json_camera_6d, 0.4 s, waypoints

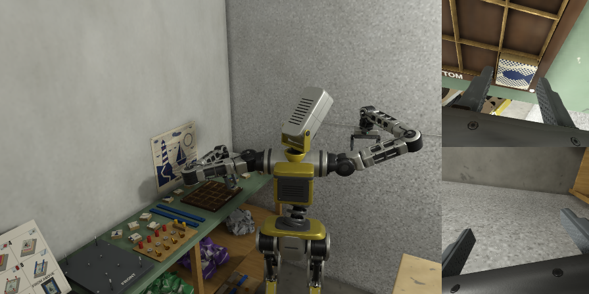R 755 18 1801, 6 94 35, -97 -3 25, 110. L 65 216 1943, 32 94 16, 56 -32 76, 56. Base. Camera 920, -6 -94 -35
{"right": {"position": [0.755, 0.018, 1.801], "rotation": [-0.247, 0.350, -0.904, -0.967, -0.032, 0.252], "gripper": 0.110}, "left": {"position": [0.065, 0.216, 1.943], "rotation": [-0.767, 0.151, 0.624, 0.559, -0.320, 0.765], "gripper": 0.056}, "base": [0.000, 0.000, 0.000]}

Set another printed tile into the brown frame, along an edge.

{"right": {"position": [0.755, 0.018, 1.801], "rotation": [-0.247, 0.350, -0.904, -0.967, -0.032, 0.252], "gripper": 0.110}, "left": {"position": [0.097, 0.182, 1.972], "rotation": [-0.522, 0.017, 0.853, 0.825, -0.244, 0.510], "gripper": 0.056}, "base": [0.000, 0.000, 0.000]}
